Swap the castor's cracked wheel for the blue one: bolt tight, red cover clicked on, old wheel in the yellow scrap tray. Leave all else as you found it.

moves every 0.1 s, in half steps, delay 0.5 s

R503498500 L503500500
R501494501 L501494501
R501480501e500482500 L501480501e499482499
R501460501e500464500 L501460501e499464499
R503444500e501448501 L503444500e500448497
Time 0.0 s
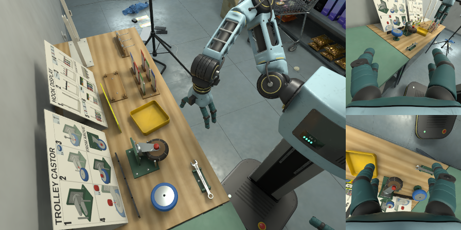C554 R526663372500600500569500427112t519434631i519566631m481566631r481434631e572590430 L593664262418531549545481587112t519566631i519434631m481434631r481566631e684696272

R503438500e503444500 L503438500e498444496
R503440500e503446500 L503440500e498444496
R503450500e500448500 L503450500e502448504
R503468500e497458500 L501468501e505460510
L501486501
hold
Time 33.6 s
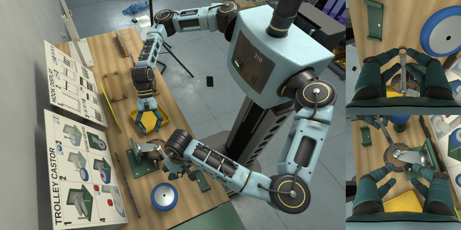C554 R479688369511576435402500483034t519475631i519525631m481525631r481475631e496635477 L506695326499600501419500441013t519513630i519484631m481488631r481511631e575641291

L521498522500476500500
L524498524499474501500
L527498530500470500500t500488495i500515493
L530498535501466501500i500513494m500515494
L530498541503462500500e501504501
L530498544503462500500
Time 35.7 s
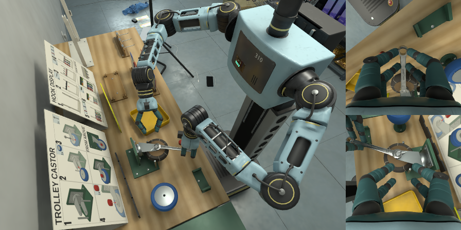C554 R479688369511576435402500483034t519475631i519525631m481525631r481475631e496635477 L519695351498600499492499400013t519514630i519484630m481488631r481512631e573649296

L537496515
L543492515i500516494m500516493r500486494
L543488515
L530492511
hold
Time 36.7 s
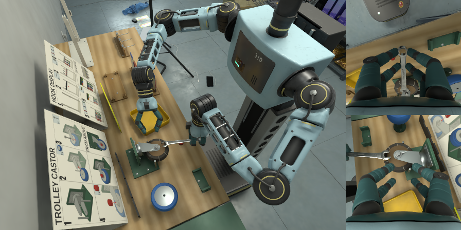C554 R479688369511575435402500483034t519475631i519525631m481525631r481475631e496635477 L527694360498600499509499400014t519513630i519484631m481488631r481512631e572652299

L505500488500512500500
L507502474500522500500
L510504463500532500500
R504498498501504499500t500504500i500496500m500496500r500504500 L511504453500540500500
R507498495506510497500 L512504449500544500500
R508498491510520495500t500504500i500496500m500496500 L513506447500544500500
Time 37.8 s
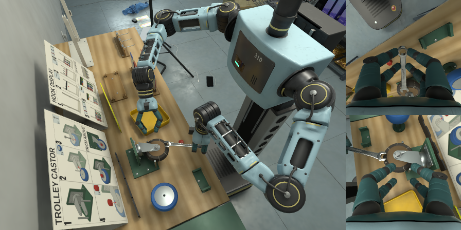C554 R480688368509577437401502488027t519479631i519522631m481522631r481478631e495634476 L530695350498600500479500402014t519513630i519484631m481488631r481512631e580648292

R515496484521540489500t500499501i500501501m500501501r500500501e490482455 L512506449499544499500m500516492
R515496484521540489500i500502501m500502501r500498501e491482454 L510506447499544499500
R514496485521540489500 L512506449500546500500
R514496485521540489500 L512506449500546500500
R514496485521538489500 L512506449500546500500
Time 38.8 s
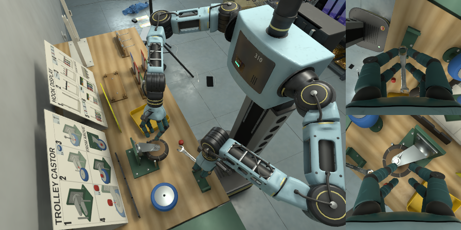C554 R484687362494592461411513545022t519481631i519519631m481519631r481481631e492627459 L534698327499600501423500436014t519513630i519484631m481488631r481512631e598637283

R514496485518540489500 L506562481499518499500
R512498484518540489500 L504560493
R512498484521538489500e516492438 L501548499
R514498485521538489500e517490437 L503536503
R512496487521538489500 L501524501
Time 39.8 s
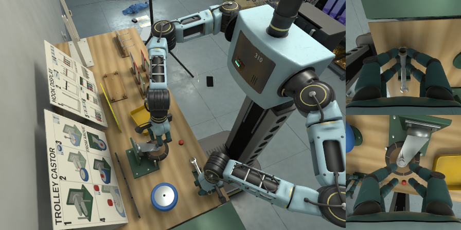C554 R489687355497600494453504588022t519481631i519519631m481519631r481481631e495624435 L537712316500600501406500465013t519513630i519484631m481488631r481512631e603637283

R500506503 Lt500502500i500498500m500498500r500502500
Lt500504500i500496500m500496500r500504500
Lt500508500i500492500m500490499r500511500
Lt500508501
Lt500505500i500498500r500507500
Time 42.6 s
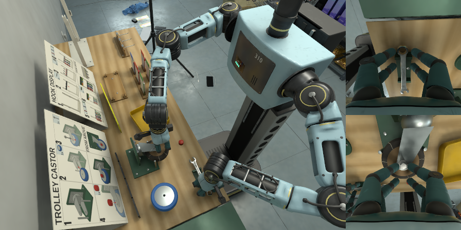C554 R490695354502600503466498594012t519486631i519514631m481514631r481485631e499628428 L536713316500600501406500465030t519523631i519477631m481477631r481523631e603638283

R501500501500496500500t500510496i500487494m500489495r500511495 L500496503
R500498506501474501500 L500476503
R496498510504444501500 L500452503t500506500i500494500m500494500r500506500
R492498515506406500500m500495498r500505498e501490493 L500426503501494501500t500518500i500482500m500482500r500518500
R488498516508378500500e501486493 L500414503503484503500t500529500i500471500m500471500r500529500
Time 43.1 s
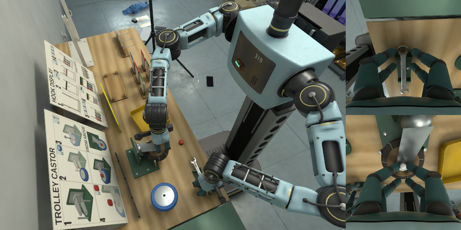C554 R490695354502600503466498594011t519486631i519513631m481509629r481490629e499628428 L537713316500600501406500465030t519523631i519477631m481477631r481523631e603638283

R484496515508360500500e500484494 L494428503507464504500t500535500i500463500m500464500r500536500
R481498512510352501500e501490493 L490450505509442505500t500524500i500474500m500474500
R479498508511350500500e503490494 L485470505513418507500t500514500i500483499m500483499r500517499
R478498504511350500500e503490494 L482478505516402509500t500505500
R479498500511352500500e503492494 L480480507516386512500r500503499
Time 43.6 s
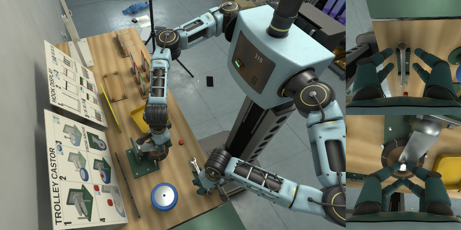C554 R489694356499600507421495562010t519486631i519513630m481506628r481493628e499627427 L536701316498600501408499460072t519546632i519457632m481457632r481543632e605634282

R480498495510352501500e500490497 L480478507518376513500
R483498489510350501500 L478478507520370513500
R485498486510350501500 L478478507523368513500
R489498482510350501500 L475478507530370511500
R493498480510350501500e501494496 L476478505539370508500
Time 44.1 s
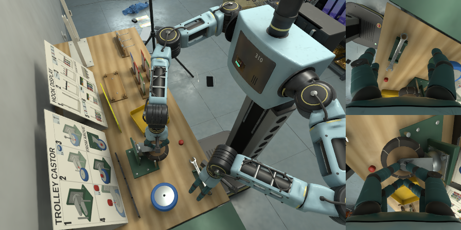C554 R485694356491599509405494469010t519486631i519512630m481506628r481493628e499625427 L533695317490599507444500417112t519566632i519435631m481434631r481566632e608631282

R499498480510350501500e500494500 L478478507546372509500
R505500480510350501500t500507498i500490497m500497499r500503499e500496500 L478478507549372509500
R511500483508352500500i500489496r500504499 L478478507549374509500
R514500485510352498500t500508497i500488495m500495498r500505498 L478478507550374508500
R516502488510352498500e501502496 L478478507554376506500
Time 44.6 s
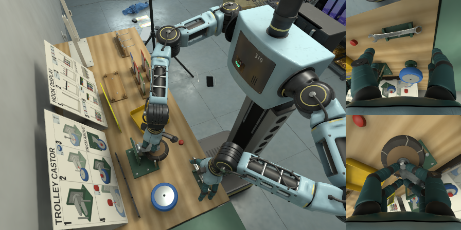C554 R481694353485599502484500401009t519488631i519512630m481506628r481493628e499624427 L527690318474596508534517408112t519566632i519434631m481434631r481566631e611630282

R519502491511350500500e503500500 L478478507560378506500
R522502496510350501500e501500496 L478478507567382504500
R524502500508350500500e500504503 L478478507570388504500
R522502506508350500500e500504497 L478480507570394504500
R522500509508354500500 L480482507565402503500
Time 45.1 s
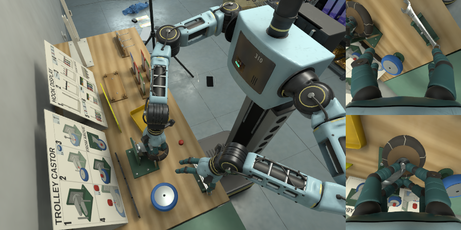C554 R483694348488599494580506440008t519488631i519512630m481506628r481493628e499624427 L522686318459591511589542482112t519566632i519434631m481434631r481566631e614628282

R517500511508372500500 L483484506558414505500
R512500511506398500500 L486486506551426503500
R508500510503436500500 L487486505543438504500
L490490505536448503500
L493492505526462502500
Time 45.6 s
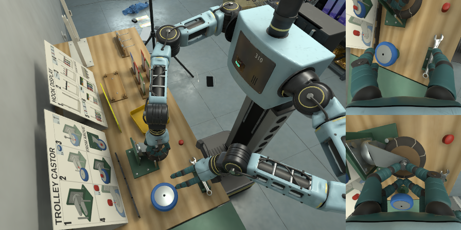C554 R488694348497600493585506552008t519488631i519512630m481506628r481493628e499623427 L517681319445582515561527575112t519566632i519434631m481434631r481566631e617627282

R501500501500498500500 L496494504518474501500
L497496503510484501500
hold
L500498503
hold
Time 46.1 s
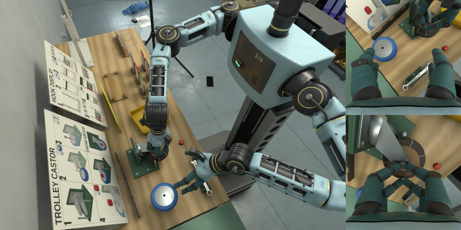C554 R490694349500600495560504580008t519488631i519512630m481506628r481493628e499624427 L514679320438577514527505596112t519566632i519434631m481434631r481566631e618626282

hold
Rt500506498i500491496m500496498r500504498
Rt500502499i500497499m500499499r500501499
Rt500499500i500501500m500501500r500499500
Rt500497500i500503500m500503500r500497500
Rt500495500i500505500m500505500r500495500
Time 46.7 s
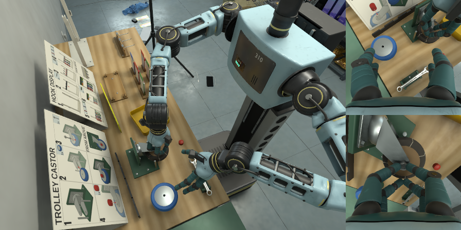C554 R490694349500600495560504580010t519487631i519513630m481507628r481492628e499624427 L514679320437577513520500598112t519566632i519434631m481434631r481566631e618627282

Rt500494500i500506500m500509501r500493501
Ri500504500m500509502r500492502
Rm500507502
R500498503500504500500m500505502r500495502
R499498501500524500500t499500500
R494496497497552500500i500500501
R491496495494586500500e501496496
R487494493492614500500e500494497
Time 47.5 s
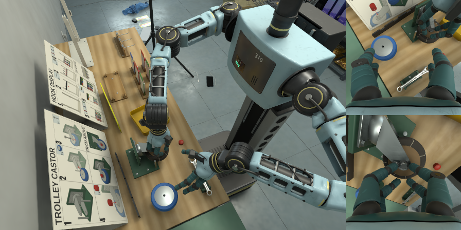C554 R490694349500600495560504580023t519481631i519519631m481517630r481484630e499624427 L514679320437577513520500598112t519566632i519434631m481434631r481566631e618627282

R483494495490630499500e500492494
R482494499490636499500e500496494
R480496504491638498500e501496496
R480498507493640499500
R482498511493640499500
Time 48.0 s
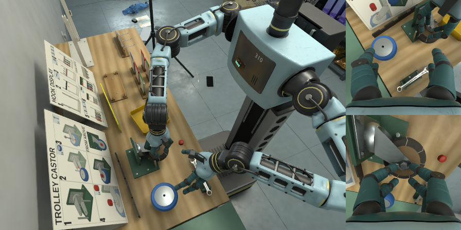C554 R488694348497600493592506539023t518481631i519519631m481519631r481481631e499624427 L514679320437577513520500598112t519566632i519434631m481434631r481566631e618627282

R485498513493640499500
R487498518493638499500e501496496
R490498520493638499500
R493498523494638500500
R498498523494640500500
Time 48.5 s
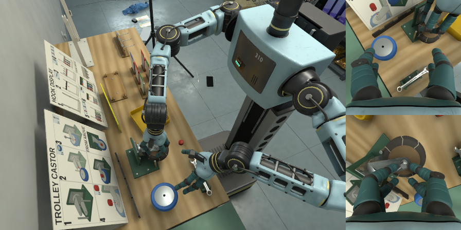C554 R484693348491599493587505451023t518481631i519519631m481519631r481481631e499623426 L514679320437577513520500598112t519566632i519434631m481434631r481566631e618626282

R502500524496640499500e503504497
R507500522496640499500e501502496 Le494494500
R511498521496638499500e503502494
R515498519496638499500e501506499
R518500516496638499500e501506499
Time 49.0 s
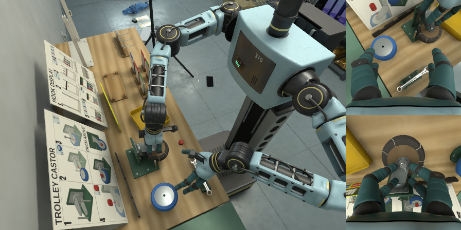C554 R481693352487599500504501400023t518481631i519519631m481519631r481481631e499623426 L514679320437577513520500598112t519566632i519434631m481434631r481566631e618627282

R518500513496640499500e500506500
R520498508496640499500
R520498505499640499500
R521500500499638499500
R521502498499638499500e503510497
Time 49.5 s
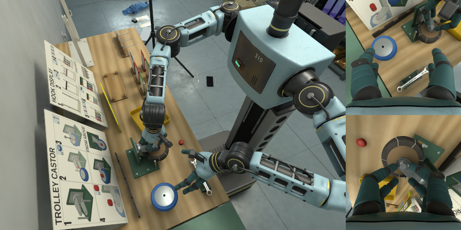C554 R483693356493599508417498444023t518481631i519519631m481519631r481481631e499624426 L514679320437577513520500598112t519566632i519434631m481434631r481566631e617626282

R520502493499638499500e501504499
R517502491499636499500
R512502490499620499500
R508500491499596499500t500504500i500494500m500495500r500505500
R505500494500560500500
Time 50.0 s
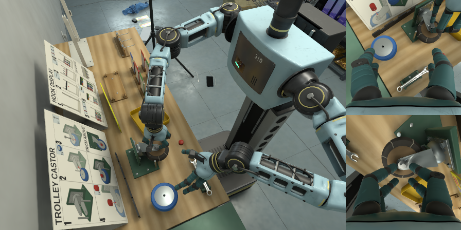C554 R488694356502600508409499541023t518481631i519519631m481519631r481481631e499626426 L514679320437577513520500598112t519566632i519434631m481434631r481566631e617626282

Rt500504500i500494500m500495500r500505500
Rt500504500i500495500m500495500r500505500
Rt500504500i500499499
Rt501500500i500497499m500498500r500501500
Rt500502499i500492497m500495498r500505498
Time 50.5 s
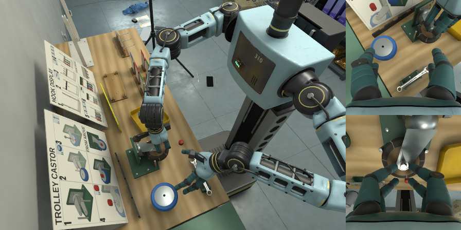C554 R490694354508600503466500594016t518483631i519516632m481516631r481484631e499627427 L514679320437577513520500598112t519566632i519434631m481434631r481566631e617626282

Rt500505498i500487495m500490496r500509496
R502500504499496499500t500504498i500489496m500493497r500507497
R500498506499476499500t500505498i500490496m500495498r500505498
R498498509500448500500t500506498i500489496m500496498r500505498
R493498513500412500500i500488496m500494498r500506498
R491498516500386500500t500507498i500486495m500493497r500507497e501490496
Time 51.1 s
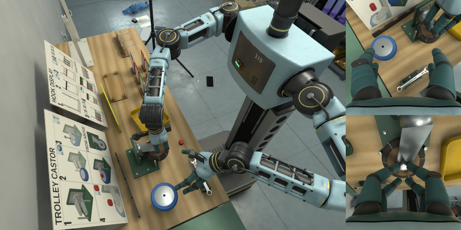C554 R490694354508600503470500595011t519487631i519514631m481510630r481490630e499627427 L514679320437577513520500598112t519566632i519434631m481434631r481566631e617626282

R486498515500370500500
R484498512500362500500
R482498508500360500500
R482498505500360500500e501492496
R480500501500360500500e501492499
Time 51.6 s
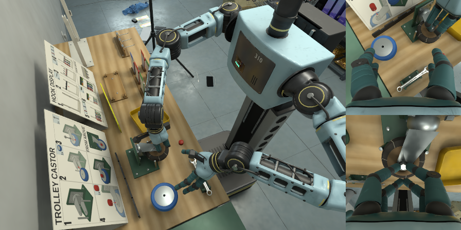C554 R489694355507600505440500580009t519488630i519512631m481506629r481494629e499627427 L514679320437577513520500598112t519566632i519434631m481434631r481566631e617626282

R481500497500360500500e501492499
R484500494500362500500e501496496
R484498491500362500500e501496496
R488500486500362500500e501498501
R491500486500360500500e500500500
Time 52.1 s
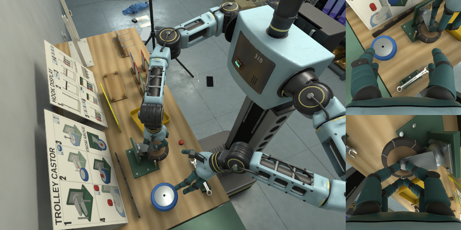C554 R485694357498600509401500483008t519487631i519511631m481506629r481494629e499625426 L514679320437577513520500598112t519566632i519434631m481434631r481566631e617626282

R496500483500360500500e501502499
R498500482500360500500e501502499
R502500483500360500500t500508496m500493496e501502499
R506500484500360500500e501504499
R511500485500362500500e501504499
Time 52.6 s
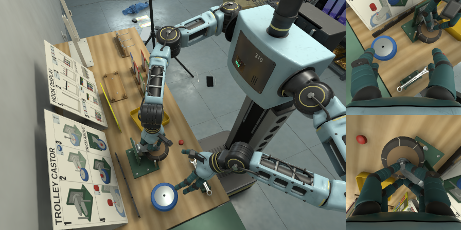C554 R482694354492600504453500412008t519487631i519511631m481506629r481494629e499624426 L514679320437577513520500598112t519566632i519434631m481434631r481566631e617626282

R514500488500362500500e501504499
R517500491497362500500e499506501
R520500493497360500500e500508500
R518500498499360501500e500504500
R520500502500360500500
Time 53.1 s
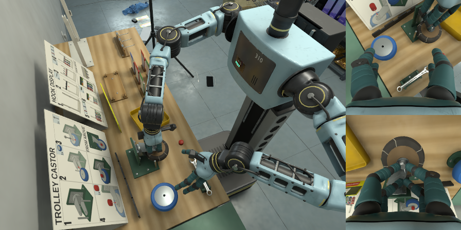C554 R482694350493600496551500414008t519487630i519511631m481506629r481494629e499624426 L514679320437577513520500598112t519566632i519434631m481434631r481566631e617626282

R520500505500360500500
R519500509500364500500
R515500511499380499500
R512500511497404500500e500502497
R507500507497440500500
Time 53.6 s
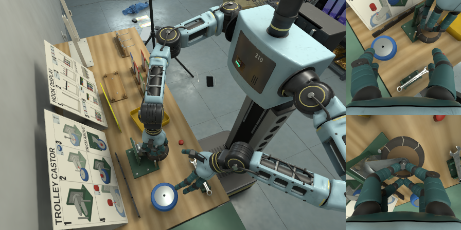C554 R486694348500600492600500508008t519488630i519512631m481506629r481494629e499625427 L514679320437577513520500598112t519566632i519434631m481434631r481566631e617626282

R504500504499470501500
Rt499507498i501486494r500507497
R501500501500498500500
hold
hold
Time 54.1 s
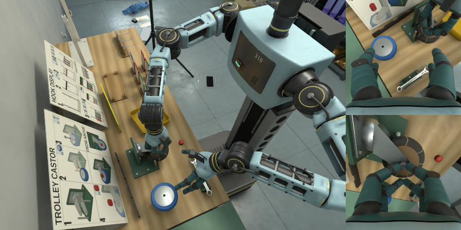C554 R489694349507600495564500577008t519488630i519512631m481506629r481494629e499626427 L514679320437577513520500598112t519566632i519434631m481434631r481566631e617626282

Rt500504498i500493497m500496498r500504498
Rt501500500i500499500m500499500r500499500
Rt500498500i500502500m500502500r500498500
Rt500496500i500504500m500504500r500496500
Rt500493500i500507499m500509500r500492500
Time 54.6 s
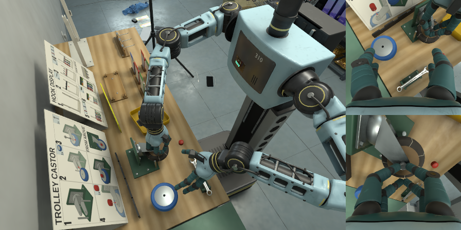C554 R489694350507600495560500580009t518487630i519512631m481506629r481494629e499626427 L514679320437577513520500598112t519566632i519434631m481434631r481566631e617626282

R500500503t500495500i500507499m500509501r500491501
Rt500498501i500505500m500508502
Ri500501500r500495501
R499498501500514500500i500499500m500503501r500497501
R497498497500538500500
R494498495500570500500m500502500
R490496493500602500500e501498496
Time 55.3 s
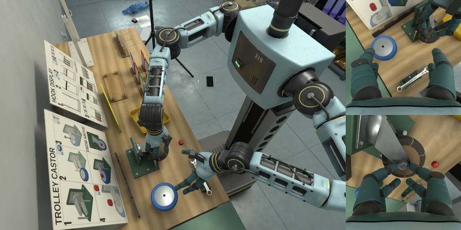C554 R489694349507600495560500580023t519481631i519520631m481516630r481484630e499626427 L514679320437577513520500598112t519566632i519434631m481434631r481566631e617626282

R486496495500624500500e500492497
R481496497500636500500e501490496
R480496501500640500500
R479496505500642500500
R482498511501642501500
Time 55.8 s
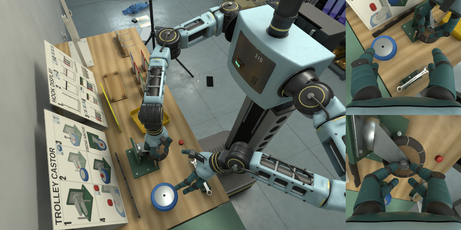C554 R488694348505600493583500555022t519481631i519519631m481519631r481482631e499626427 L514679320437577513520500598112t519566632i519434631m481434631r481566631e617626282

R485498513501642501500e503494494
R486498515500640503500e503492494
R489498517499640501500e501492493
R494500522499640501500e500498497
R497500524500642500500e501498496
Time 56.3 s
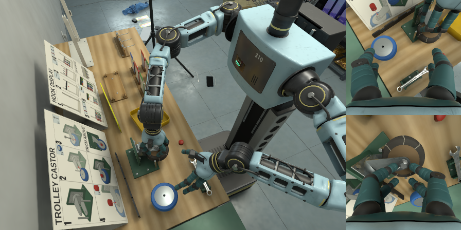C554 R484693348497600493591500459022t519481631i519519631m481519631r481482631e499625427 L514679320437577513520500598112t519566632i519434631m481434631r481566631e617625282

R500498524500642500500
R504498522500640500500
R509498522500640500500
R514500521500640500500e503504497
R516498518500642500500e501502499
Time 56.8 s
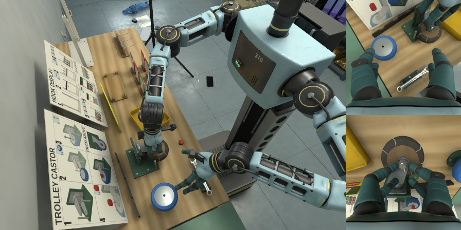C554 R481693351491600499511500401022t519481631i519519631m481519631r481482631e499623426 L514679320437577513520500598112t519566632i519434631m481434631r481566631e617626282

R519500515500642500500e501502499
R522500509500640500500e501506499
R521498503500640500500e503506497
R521498500501640501500e504508496
R521500498501642501500e503506497
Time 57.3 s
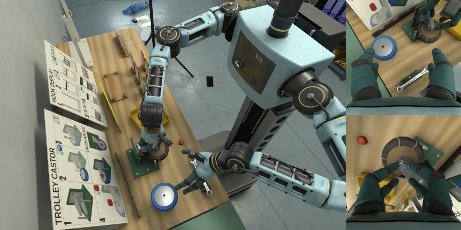C554 R483693356495600507421500439022t519481631i519519631m481519631r481482631e499624426 L514679320437577513520500598112t519566632i519434631m481434631r481566631e617626282

R520502493500640500500
R518502489500640500500
R514502488500630500500
R509502490500610500500
R507500493500578500500t500506500i500495500m500496500r500504500
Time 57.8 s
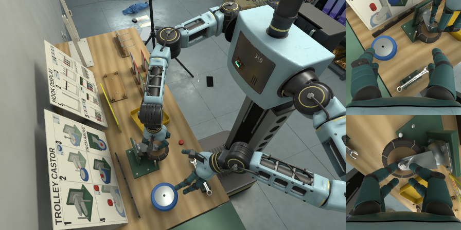C554 R487693356503600508407500537022t519481631i519519631m481519631r481482631e499625426 L514679320437577513520500598112t519566632i519434631m481434631r481566631e617626282

R506500497500544500500
Rt500506500i500495500m500496500r500504500
Rt500504500i500498500m500496500r500504500
Rt500501500i500501500m500496501r500504501
Rm500496500r500504500
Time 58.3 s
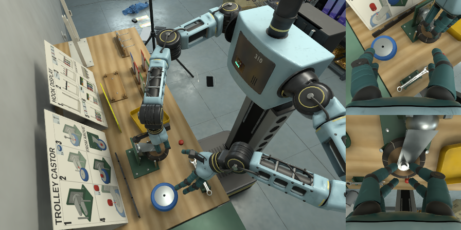C554 R490694353508600503469500595020t519483631i519519631m481519631r481482631e499627426 L514679320437577513520500598112t519566632i519434631m481434631r481566631e617626282

Rt500504498i500495498m500498499r500502499
Rt500507497i500489497m500494497r500506497
R500500506500486500500i500490497e501490499
R498500509500462500500t500506498i500490497m500495498r500505498
R496500513500430500500t500507497i500490496m500496498r500504498
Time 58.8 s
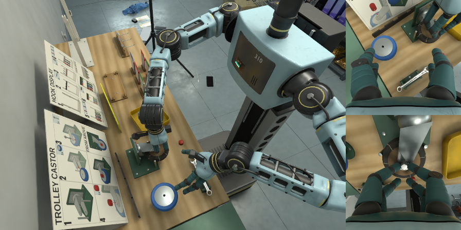C554 R490694353509600502476500597014t519487632i519517631m481512631r481489631e499627426 L514679320437577513520500598112t519566632i519434631m481434631r481566631e617626282

R491500516500398500500t500508497i500489496m500496498r500504498
R488500516499376499500t500509497i500487495m500495497r500505497
R484500515499364499500e503498494
R481500512500360500500e503492494
R479500508500358500500e503490494
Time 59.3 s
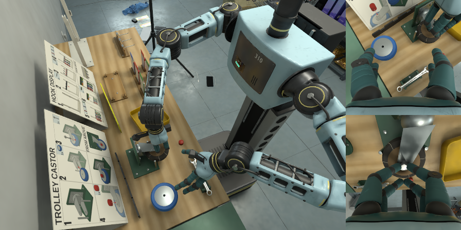C554 R490694354508600505453500588009t519489631i519514631m481507628r481494628e499626426 L514679320437577513520500598112t519566632i519434631m481434631r481566631e617626282

R478500504500358500500e501492496
R479500500500360500500e501496496
R478500494500360500500e503496497
R481502491499360501500e500496500
R482502487499360501500e500498500
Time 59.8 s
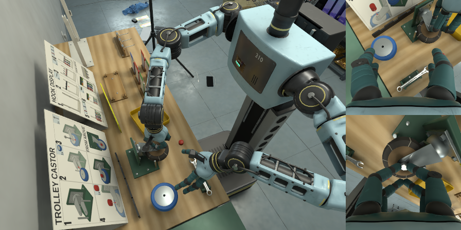C554 R487694356502600509402500519008t519489631i519513631m481507628r481494628e499625426 L514679320437577513520500598112t519566632i519434631m481434631r481566631e617626282

R485502484499358501500e500498500
R491502481500358500500e503500497
R495502479500358500500e503500497
R500502479500360500500e501502501
R503502479497360500500e500504500
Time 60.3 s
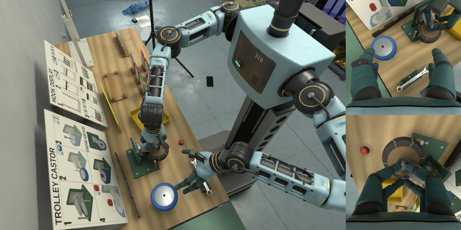C554 R483694355494600506433500426008t519489631i519513630m481507628r481494628e499624426 L514679320437577513520500598112t519566632i519434631m481434631r481566631e617626282

R508502480497360500500e500506500
R512502481497360500500e500506500
R516502485499360501500e500506500
R519502488497360500500e500510500
R521502492497358500500e500510500
